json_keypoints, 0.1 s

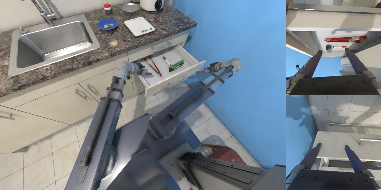R 267 -735 89, 59 -2 -81, 4 100 0, 80. L 459 -313 131, 12 -76 -64, 99 15 0, 80. Camera 15 -32 724, 40 -22 -89, -48 -88 0
{"right": {"points": [196.9, -731.7, 186.6, 265.0, -784.5, 89.2, 269.3, -684.5, 89.5]}, "left": {"points": [445.1, -221.5, 207.8, 508.4, -305.1, 131.0, 409.6, -320.4, 131.2]}}

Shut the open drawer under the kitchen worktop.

{"right": {"points": [217.9, -732.1, 187.0, 285.6, -784.9, 89.4, 290.0, -685.0, 89.6]}, "left": {"points": [445.9, -164.4, 207.3, 510.0, -247.5, 130.5, 411.2, -263.5, 130.5]}}
